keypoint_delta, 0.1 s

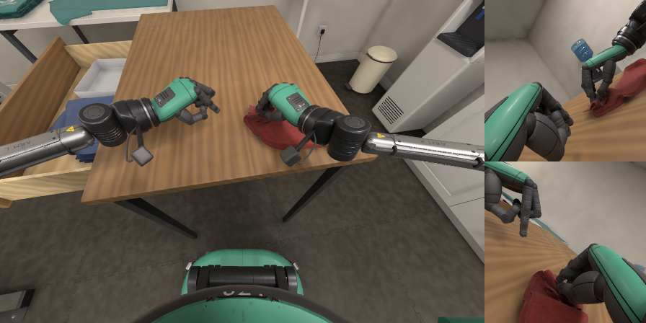R 53 317 344, -36 77 52, -44 -64 64, 0, tips 15 41 125, 22 54 127, 3 49 126, -13 47 122, -27 49 109. L -68 295 324, 58 70 41, -57 71 -41, 0, tips 21 -44 81, 17 -48 125, 6 -44 74, -10 -40 66, -22 -39 60. Base. Head 0 46. Camera 1186, 0 86 51, 100 0 0

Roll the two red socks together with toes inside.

R500507499500499501500499500t506544474i497473486m503488493r500500500l500501500 L500500500t500500500i500500500m500501500r500500500l500500500 B500500500 E500499
